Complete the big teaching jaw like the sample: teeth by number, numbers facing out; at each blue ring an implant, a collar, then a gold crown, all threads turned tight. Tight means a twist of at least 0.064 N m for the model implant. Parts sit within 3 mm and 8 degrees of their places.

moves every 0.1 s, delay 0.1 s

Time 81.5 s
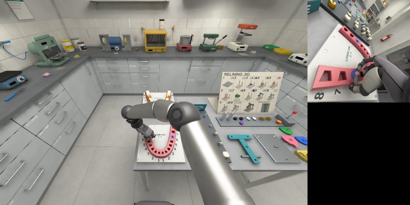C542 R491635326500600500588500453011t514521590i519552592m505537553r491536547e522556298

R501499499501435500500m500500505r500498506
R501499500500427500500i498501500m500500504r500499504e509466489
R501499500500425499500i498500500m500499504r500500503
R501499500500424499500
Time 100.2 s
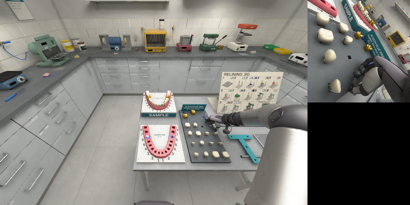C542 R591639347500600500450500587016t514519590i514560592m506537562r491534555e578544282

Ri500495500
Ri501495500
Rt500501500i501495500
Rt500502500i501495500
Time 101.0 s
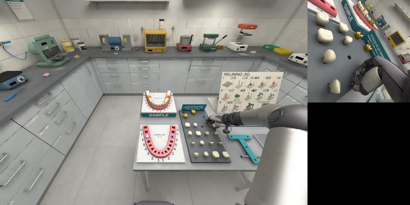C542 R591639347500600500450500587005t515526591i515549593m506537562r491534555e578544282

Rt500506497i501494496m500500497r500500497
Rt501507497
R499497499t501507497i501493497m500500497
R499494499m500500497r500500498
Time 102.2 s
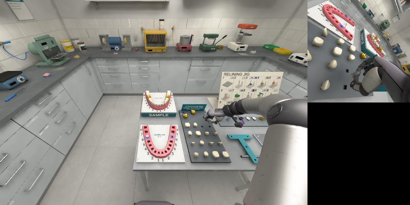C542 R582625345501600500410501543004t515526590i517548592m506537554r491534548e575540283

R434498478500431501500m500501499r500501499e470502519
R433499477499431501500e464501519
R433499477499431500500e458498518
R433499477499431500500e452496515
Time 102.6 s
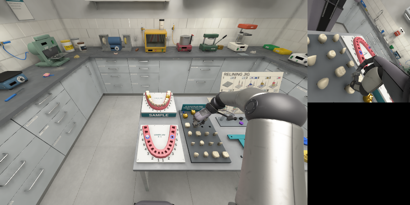C542 R561624338500600501406500467004t515526590i517548592m506538553r491535548e565541288

R433499477500431500500e449494511
R434500477499432500500e454496507
R436503478499432500500e467500505
R442506480499434500500e480506506
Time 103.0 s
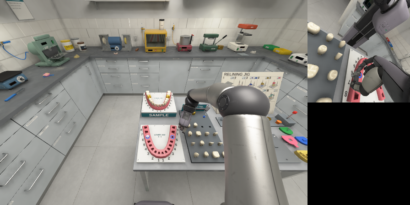C542 R540624330500600500458501409004t515526590i517548592m506538553r491536547e550539292

R458514486500447501500e492512508
R477521493500465501500e500518510
R491519497500482501500e504515507
hold
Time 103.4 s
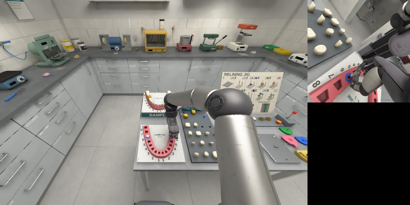C542 R527629326500600500513500401004t515526590i517548592m506538553r491536547e545542295

R499504499501498500500
hold
hold
hold
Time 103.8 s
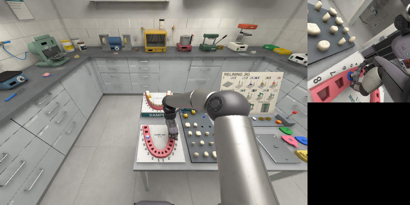C542 R526631326500600500517500401004t515526590i517548592m506538553r491536547e546544296

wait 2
R499503499
R499507498e504507503
R500511499e506510504
R501512500e506512505
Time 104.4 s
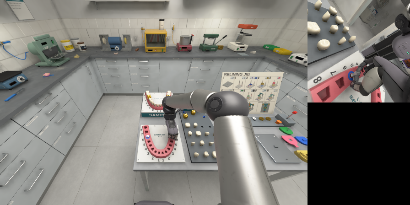C542 R526633326500600500517500401004t515526590i517548592m506538553r491536547e546545296

R501509500t502507498r500501499e505509503
R500505500500504500500
R500501501500523500500
R500501502500545500500
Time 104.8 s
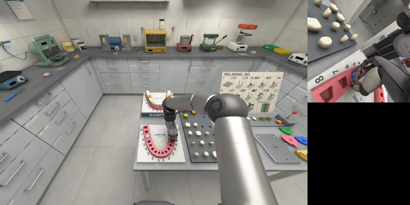C542 R527635326500600500514500401004t515526590i517548591m506538553r491536547e548548297

R500501502500562500500
R500501503500569500500
R501500502500572500500
R501500502500573500500
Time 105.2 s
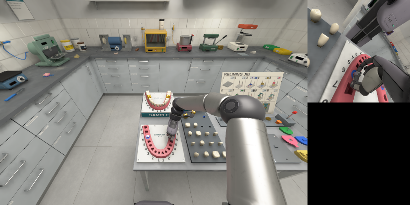C542 R526635327500600501450501413004t515527590i517548591m506538553r491536547e557548295

R502500502499574500500
R502500502499574501500e532479472
R502500501500574501500
R503500501500574501500
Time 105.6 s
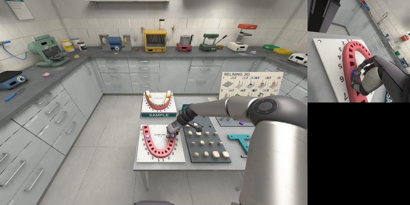C542 R526635328500600500402500478004t515527590i517548591m506538553r491536547e569542288

R503500500500573500500
R503500500500573500500
R503500499500573500500
R503500499500573500500e511501493
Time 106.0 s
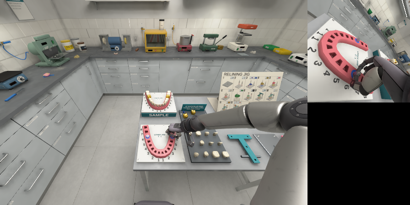C541 R527635328500600500418500558004t515527590i517548591m506538553r491536547e575536279

R502500498500572500500
R502500498500572499500
R502500497500572499500
R502500497500572499500
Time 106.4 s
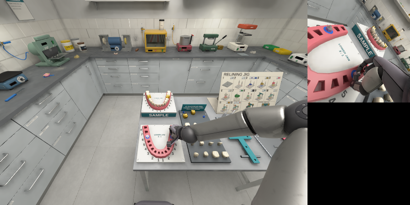C541 R527636328499600499487500599004t515527590i517548591m506538553r491536547e576536279

R501500497500572499500
R500500497500572499500
R499500497500572499500e461514525
R499500497500572499500
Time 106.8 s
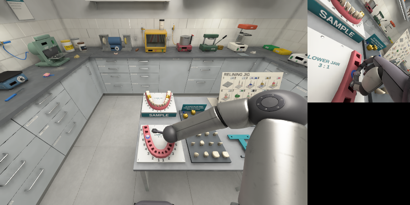C541 R528636327499600500564501577004t516526590i517547591m506538553r491536547e564538288

R498500498500572499500
R498499498500572499500
R498499498500572500500
R498499499500569500500
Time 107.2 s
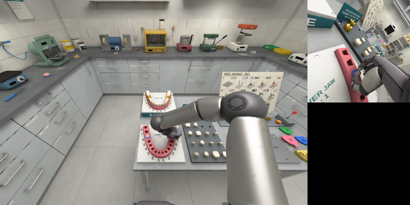C542 R528636326500600500600500505004t515526590i517547591m506538553r491536547e554544294

R498499499500549500500
R499499500500527500500
Rt502508497i500493496
hold
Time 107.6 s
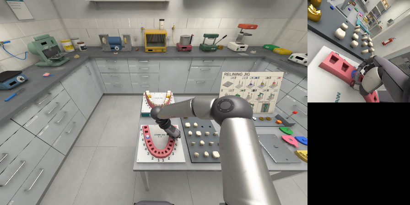C542 R527635326500600500589500454004t515526590i517548592m506538553r491536547e552549297

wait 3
Rt502506498i501495497
R499498499t500502499i500498499
Rt500499500i500501500
Rt500498500i500502500
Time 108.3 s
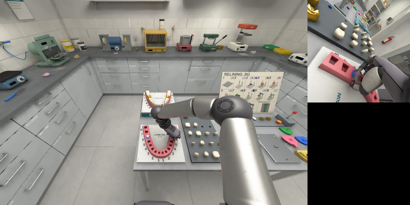C542 R527635326500600500588500453005t515526590i515548592m506538553r491536547e552550297

Rt500496500i500503499
R500499499500496500500t500495501i500504500
R500499500500476500500t499493500i499509500m500499504r500499504
R501499500500453500500t499498500m500498506r500497505
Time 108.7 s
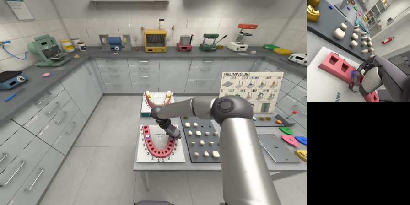C542 R527635326500600500589500455011t515521591i515552592m506538553r491536547e552549297

R501499500500435500500m500498506r500498506
R501499499500427500500m500500505r500499505
R500499500500425499500m499500504r500500504
R500499500500424499500
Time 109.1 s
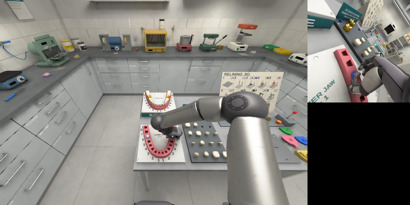C542 R528635327499600500597501524015t514520591i514559592m506536560r491534553e555544294

R499499500500424500500
R499499500500424500500
R498499500500424500500
R498499500500424500500
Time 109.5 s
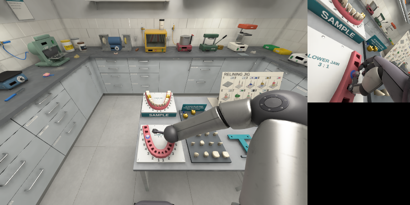C542 R528635327500600499544501590015t514520591i514559592m505536562r491534555e565538287

R498499500501423500500
R498499500501423500500
R497499500501423500500
R497499500501424500500
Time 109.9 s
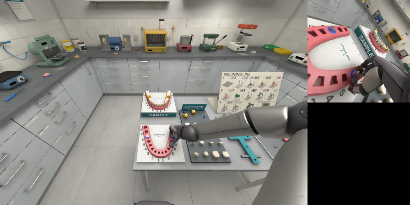C541 R527635328500600500460500591015t514520591i514559592m505536562r491534555e577536278

R497499499500424500500e487501512
R498499498499424500500
R499499497499423500500
R498499497499423500500e477521529
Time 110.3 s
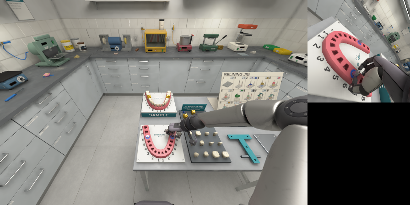C542 R527635328500600501404500528015t514520591i514559592m505536562r491534555e574536280

R499500497499424500500
R498500496499424500500
R498499496499424500500
R498499496499424500500e458518524
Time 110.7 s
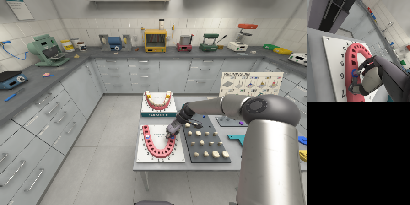C542 R527635327500600501417500444015t514520591i514559592m505536562r491534555e566543289

R499499497499424499500
R499499497499428499500
R499498498499449500500
R499498498500472500500
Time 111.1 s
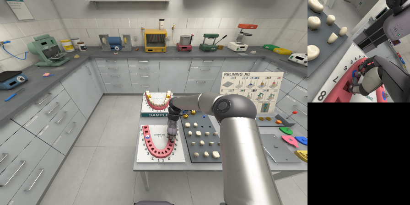C542 R527635327500600500487500401015t514520591i514559592m505536562r491534555e553548296

hold
hold
hold
hold
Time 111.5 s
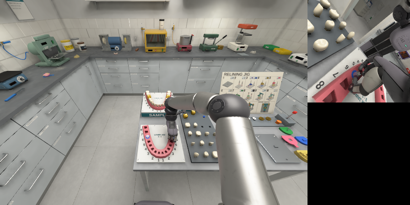C542 R527635327500600500503500400015t514520591i514559592m505536562r491534555e549548297

R499500500t500505500i500495500
R499501499
Ri500495500
R499501499i501494500
Rt500501500
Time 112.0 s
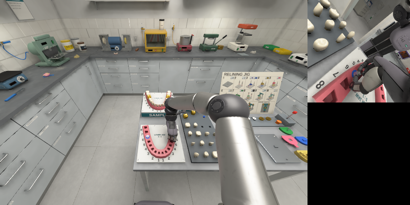C542 R526636327500600500503500400008t514525591i514554592m505536562r491534555e549548297

R499500500500501500500t500501500i501494500
R499499500500508500500t500502500i500494500
R499499500500518500500t500503500i500499500
R500499500500537500500t500499500i500498499
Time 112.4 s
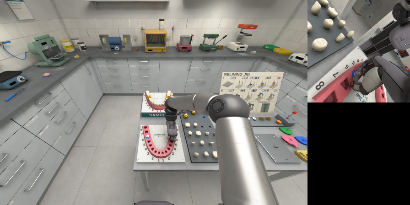C542 R526636327500600500498500400004t514526591i515550593m505536562r491534555e549549297

R500500501500554500500t500503497i501494496m500501500r500500499
R500500501500566500500t501507496i502490494m501500498r500500497
R500499502500572500500t502511495i503488493m501500497e538485481
R500498502500574500500
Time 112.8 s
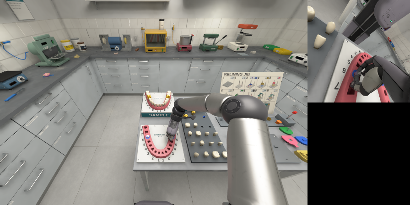C542 R526636327500600501443501418003t514527590i515549592m505536561r491534553e557547295

R501498502500575501500m500500497r500500498
R501498502500575501500i502488494m500500497r500500498
R502498502500575501500r500500498e526477469
R502498501500575500500m500500497r500500498
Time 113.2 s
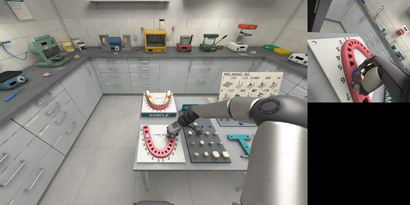C542 R526636328500600500401500489002t514527590i517548592m506536557r491534551e569541287

R503498500500575500500
R503498499500574500500t502510495m500500497r500501498
R503499499500574500500
R502499498500574500500e511507498
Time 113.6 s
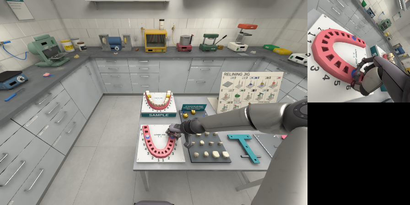C542 R527636328499600500427500568002t514527590i519547592m506536554r491535549e576535278

R502498498500574499500t503511494m500501499r500501499
R502498497500574499500e482508521
R502498497500574499500
R501498497500574499500
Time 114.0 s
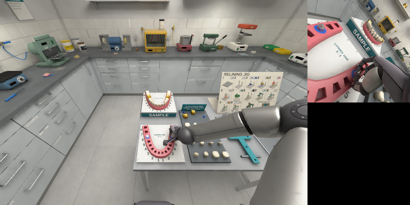C542 R527636327499600499503501600003t514527590i519547592m506537553r491536548e576538280

R500498497500574499500
R500498497500574499500
R499498497500574499500
R498498498500574499500
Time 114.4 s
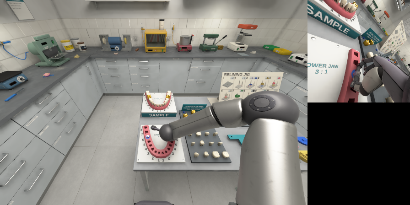C542 R528636327499600500577501564003t514526590i519547592m506537553r491536548e563540289

R498498498500574499500t504512494m500501500r500501499
R498498499500574499500
R498498499500571500500
R498498500500551500500
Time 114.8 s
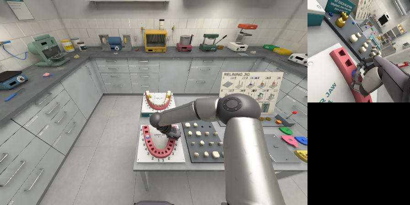C542 R527636326500600500599500486004t515526590i519547592m506538553r491537547e554547296

R499498500500528500500
R500498500500511500500
hold
hold
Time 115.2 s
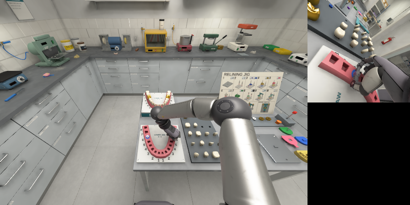C542 R527636326500600500588500453004t515526590i519547592m506538553r491537547e552551297

hold
R500497500t502506498i498493496
R500496500t500501500i500499500
Rt500498500i501501500
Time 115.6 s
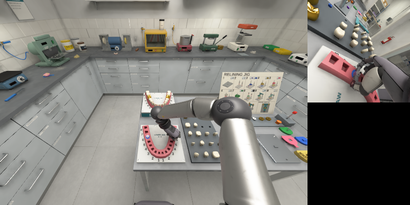C542 R527636326500600500588500453004t515526591i518547592m506538553r491537547e552551297

Rt500498499i502503499
Rt500496500i501504499
R499499499500496500500t500493500i500510499m500499502r500499502
R500499499500476500500t499493500i497509500m500500505r500498505
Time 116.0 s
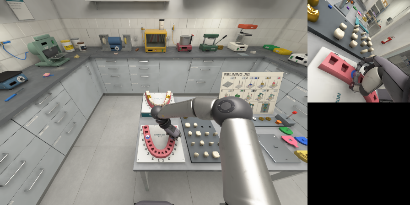C542 R527635326500600500588500453010t515522591i520551592m506538553r491537547e553551297

R501499500500453500500t500498500i496507500m500500505r500498505
R501499500500435500500t500502500m500500505r500498506
R501499500500427500500i497501500m500499504r500499504
R500499500500425500500m500499504
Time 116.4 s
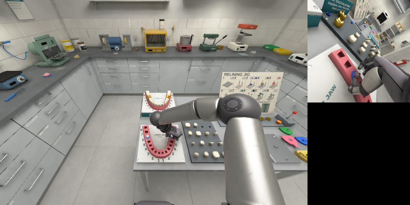C542 R528636326500600500600500503017t514519591i516559592m506538559r492534553e554547296

R500499500500424500500i498500500r500500502
R499499500500424500500
R499499500500424500500e546490472
R498499500501424500500
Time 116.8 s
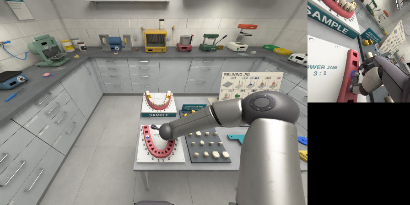C542 R528636327500600499562501578015t514520591i514559592m506537562r492534555e563540289

R498499500501423500500
R498499500501423500500
R497499500501423500500
R497499500501423500500
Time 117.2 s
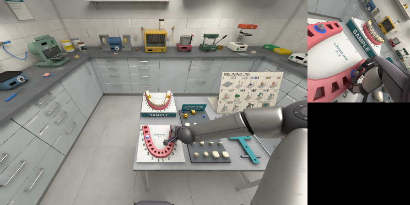C541 R528636328500600499480501598015t514520591i514559592m506537562r491534556e577538279

R497499500501424500500
R498499499500424500500
R498499498499424500500e477505521
R499499497499423500500
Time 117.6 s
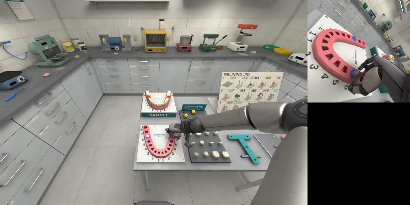C542 R527635328500600501412500548015t514520591i514559592m506537562r491534556e575535278

R498499497499423500500
R498499496499424500500e470522531
R498499496499424499500
R498499496499424499500
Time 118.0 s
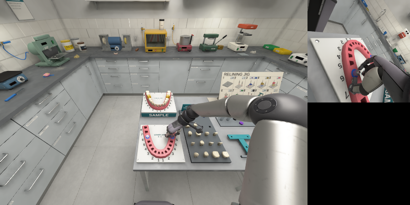C542 R527635328500600501407500463015t514520591i514559592m506537562r491534556e567540287

R498499496499424500500
R499499497499425500500
R499499497499429500500
R499499498499449499500
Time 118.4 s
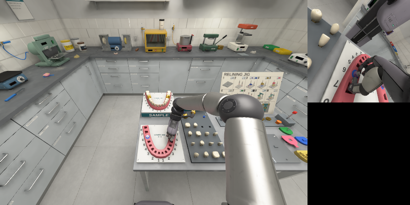C542 R527636327499600501468501405015t514520591i514559592m506537562r491534556e555547295

R499499498500471499500
hold
R500499499500497500500
hold
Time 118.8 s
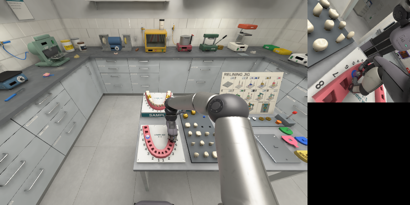C542 R527636327500600500503500400015t514520591i514559592m506537562r491534556e549548297

hold
hold
R499501499t500505500i501495500
R499502499
Ri501495500
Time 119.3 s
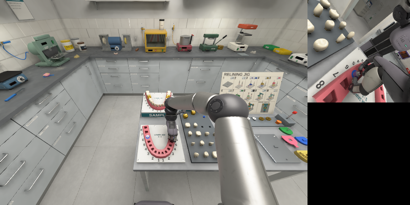C542 R527635327500600500503500400014t514521591i514558592m506537562r491534556e548548297

Ri500495500
Ri500495500
R499499499500501500500t500501500i500495500
R499499499500508500500t500502500i500499500
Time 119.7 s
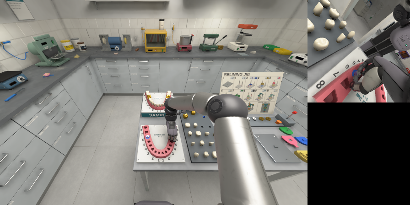C542 R526636327500600500503500400006t514525591i515552592m506537562r491534556e548549297

R500499500500518500500t500499499i500499499
R500500500500537500500t500503497i501495497r500500499e516497496
R500500501500554500500t501508496i502491495m500500497r500500497
R499499501500566500500t501509496i502490495
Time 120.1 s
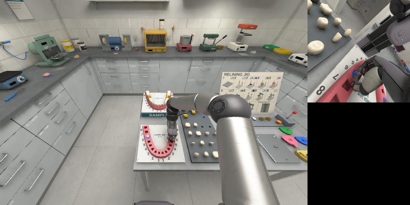C542 R527636327500600500485500401006t514525590i515551592m506537562r491534555e551548297

R500498502500572500500t501505499i501495498
R500498502500574500500t501505498i501494497m500500497r500500498
R501498502500574500500t501506497i501493496r500500498
R501499502500574501500t501507496i501491495m500500497r500500498e531477470
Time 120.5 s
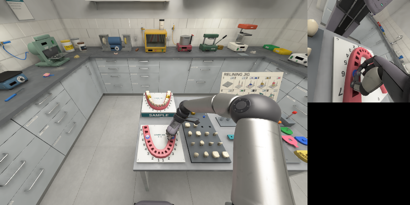C542 R526636327500600500420501440004t514527590i516550591m506537558r492534552e562544292

R501499501500575501500t501508496i502490495m500500497r500500498
R502498501500575500500t501509496r500500498
R502498500500575500500t500510496i502489495m500500498r500501498
R502498500500574500500i501489494m500501498r500501498
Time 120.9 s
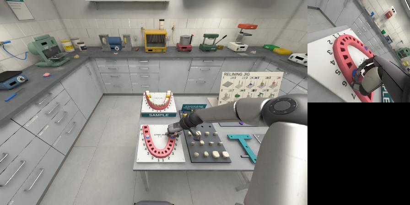C542 R527636328500600500402500521004t515527590i517549591m506537555r492534550e572537282

R502499499500574500500t501511495
R502499499500574499500e516514498
R502499498499574499500i498490494r500501499
R502499498500574499500
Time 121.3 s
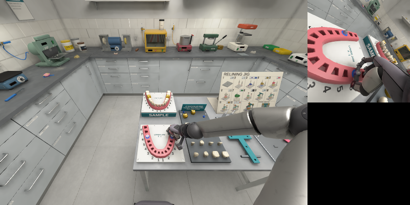C541 R527636328499600500452500588003t514526590i520547592m506538553r492535548e579537277

R502498498500574499500
R502498498501574499500
R501498498501574499500t504512495
R500498498500574499500e459513528
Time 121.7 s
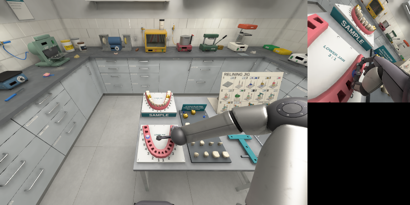C542 R528636327499600499534501594003t514526590i520547592m506538553r491536547e572540285

R500498498500574499500
R499499498500574499500t503512494i497490493
R499499497500574499500
R499498497500574500500
